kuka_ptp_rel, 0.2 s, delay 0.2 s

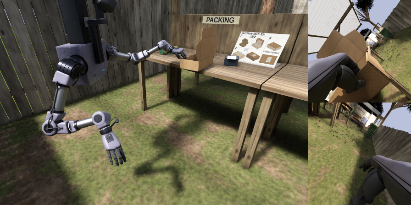R joints -21 26 129 -8 -81 58, 360 -410 649, 7 0 -100, 74 -67 5, 96, tips 15 -12 123, 26 105 124, 5 106 125, -16 106 122, -40 102 103. L joints 34 60 78 92 -55 -48, 624 577 919, 59 -8 -80, -70 44 -56, 1, tips 15 -38 124, 21 -53 125, 5 -53 125, -12 -43 56, -28 -40 51. Torso joints 232. Base. Camera 718 -1014 1332, -21 85 -48, 97 22 -3

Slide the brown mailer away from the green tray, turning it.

L: GRIP(3.5)
L: SET_index({index_x 0.1, index_y -1.2, index_z 0.7})
